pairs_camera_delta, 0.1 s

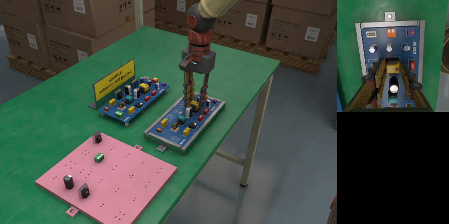R 88 -36 1057, -1 80 60, 85 32 -42, 30. Camera 659, 1 -80 -60

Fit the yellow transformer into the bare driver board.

position x=+0 y=+0 z=+1 grip=+15
